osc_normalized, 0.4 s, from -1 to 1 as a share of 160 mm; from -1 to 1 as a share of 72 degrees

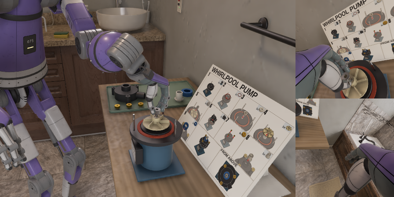R 392 -344 222, 0 0 -100, 100 0 0, 96, tips 15 -12 123, 21 106 124, 4 106 125, -13 107 122. L 578 24 211, 0 0 -100, -22 -97 0, 15, tips 15 -33 124, 24 -63 125, 6 -63 125, -10 -43 56. Base. Camera 921 -576 596, -47 76 -45, 85 53 1

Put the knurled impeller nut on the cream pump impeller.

[0.000, 0.000, 0.000, 0.000, 0.000, 0.000, -1.00, 0.000, 0.000, 0.000, 0.000, 0.000, 0.000, 0.000, 0.000, 0.000, 0.000, 0.000, 0.000, -0.001, -0.002, -0.059, 0.000, 0.000, 0.000, 0.99, 0.000, 0.000, 0.000, 0.000, 0.000, 0.000, 0.000, 0.000, 0.000, 0.000, 0.000, 0.000, 0.000, 0.000, 0.000]
